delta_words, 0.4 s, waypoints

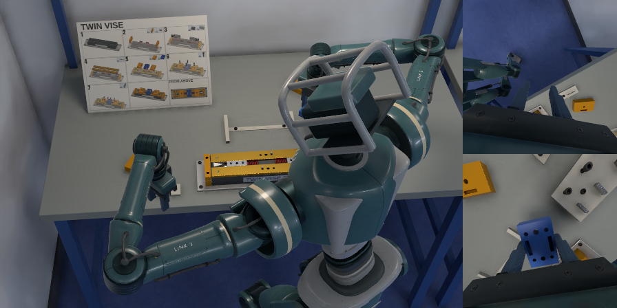R 253 1315 1345, 0 100 0, 82 0 -57, 56. L -197 1231 915, 0 100 0, -74 0 67, 39. Base. Camera 1409, 0 75 66, 100 1 0

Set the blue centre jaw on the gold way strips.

R away 1 tipaway 0 close 11 L away 1 tipaway 0 B512492412
